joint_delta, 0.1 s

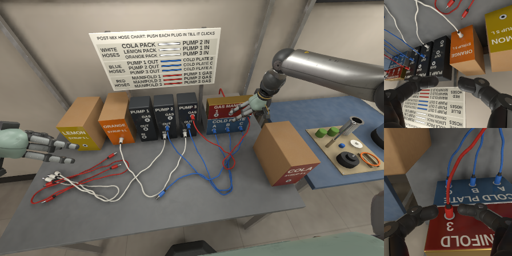R joints 98 48 -108 77 -69 2 30, 651 -374 201, 20 -1 -98, -1 100 -1, 25, tips 0 -22 129, 23 102 129, 0 21 130, -23 102 129. L joints 91 99 -84 124 -55 10 -5, 492 386 331, 54 -39 -74, 58 82 -1, 26, tips 0 23 129, 23 -102 129, 0 -21 130, -23 -103 129. Torso joints 812. Base. Camera 133 -9 737, 66 -9 -75, -13 -99 0

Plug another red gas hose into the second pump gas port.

R505506503516493497508499t500500500i500500500m500500500r500500500 L500500500500500500500501t500500500i500500500m500500500r500501500 B500500500
